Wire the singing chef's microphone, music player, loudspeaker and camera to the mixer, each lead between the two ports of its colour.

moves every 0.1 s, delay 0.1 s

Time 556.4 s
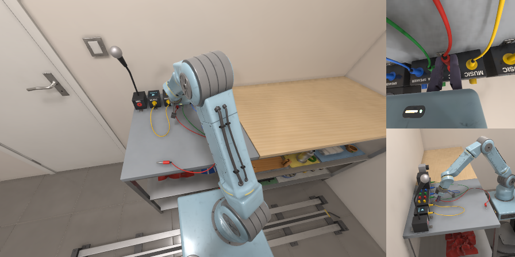C549 R473628400492589544402500483014e506537315

R500500500
R499500501
R499500504
R499499508501500500500
R499499509
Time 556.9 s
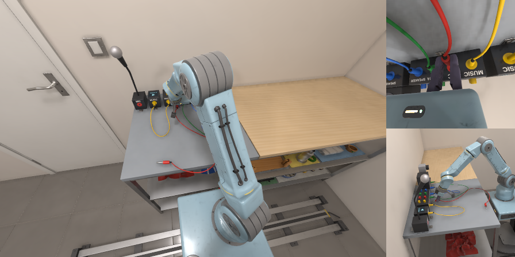C549 R473628402492589545402500483014e505538315

R499500508
R499501509
R498500510
R498499511
R498500511
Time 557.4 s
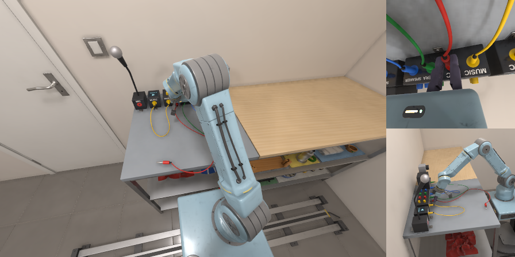C549 R472628407492589545402500483014e505540319

R498500512
R498499513
R497500515
R498500515
R498500511
